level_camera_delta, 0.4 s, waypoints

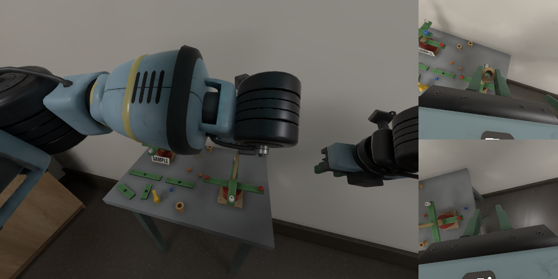R 309 287 233, 12 87 47, 97 -1 -24, 34. L 84 225 291, 9 71 70, 99 0 -13, 26. Base. Head 0 38. Camera 1299, 0 62 79, 100 0 0

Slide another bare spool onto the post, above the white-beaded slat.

R500500500500500500500 L500595499500500500474
